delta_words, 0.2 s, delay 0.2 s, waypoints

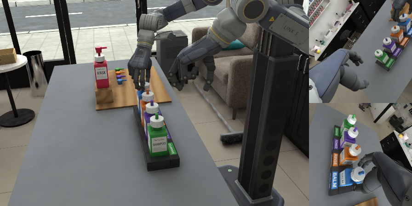R -56 470 1057, 0 100 1, -35 1 -94, 53, tips 15 13 124, 24 81 125, 6 81 125, -10 41 63, -22 40 57. L 89 317 696, 0 100 0, 97 0 -25, 50, tips 15 -14 124, 24 -80 125, 6 -80 125, -10 -40 66, -22 -39 59. Base. Camera 627, -2 46 89, 100 3 0

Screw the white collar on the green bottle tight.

R left 2 up 2 near 1 tipnear 1 ccw 42 open 1t500500500i500500500m500500500r500499502l501500501 L left 12 down 12 away 10 ccw 15 open 4t500503500i500498501m500498500r500500500l500500500 B500500500
